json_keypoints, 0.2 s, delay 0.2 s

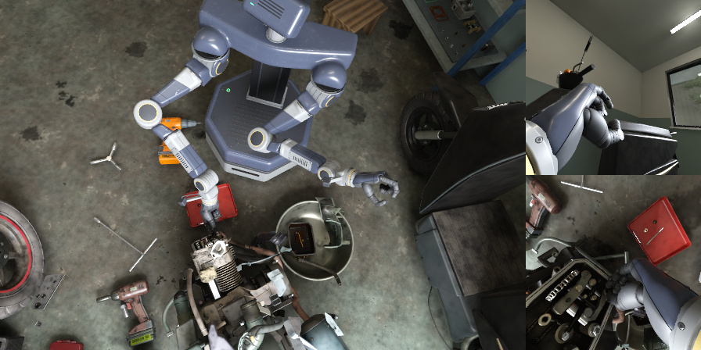R 604 -47 288, 69 58 -43, -23 -39 -89, 4, tips 15 36 125, 24 57 125, 6 54 124, -11 43 56, -22 42 51. L 453 484 677, 66 75 4, 41 -32 -86, 12, tips 18 -28 106, 17 -66 108, 6 -43 74, -10 -40 66, -22 -39 60. Base. Camera 881 62 1641, -38 1 -92, -24 97 11
{"right": {"points": [520.7, -116.5, 339.5, 606.5, -42.2, 298.8, 601.1, -51.6, 277.1], "thumb": [14.5, 36.1, 124.9], "index": [24.0, 56.5, 124.9], "middle": [5.6, 54.3, 123.7], "ring": [-10.6, 43.2, 55.8], "little": [-22.2, 42.1, 50.9]}, "left": {"points": [374.1, 393.6, 672.4, 459.7, 478.6, 662.8, 446.7, 488.8, 690.5], "thumb": [17.9, -27.5, 106.1], "index": [17.5, -66.5, 107.6], "middle": [6.4, -43.0, 73.6], "ring": [-10.0, -40.2, 65.8], "little": [-21.5, -38.9, 59.6]}, "base": [0.0, 0.0, 0.000]}

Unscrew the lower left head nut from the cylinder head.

{"right": {"points": [521.2, -116.2, 338.9, 608.7, -40.6, 302.5, 600.8, -53.5, 272.4], "thumb": [14.5, 32.3, 123.9], "index": [23.9, 60.1, 124.9], "middle": [5.6, 60.0, 123.7], "ring": [-10.3, 42.8, 55.7], "little": [-21.8, 42.2, 51.0]}, "left": {"points": [373.9, 393.5, 672.7, 459.7, 478.4, 662.9, 446.4, 488.7, 691.1], "thumb": [17.8, -27.5, 106.0], "index": [17.4, -66.6, 107.6], "middle": [6.4, -43.9, 73.0], "ring": [-10.0, -40.1, 65.8], "little": [-21.6, -39.0, 60.0]}, "base": [0.1, -0.1, 0.000]}
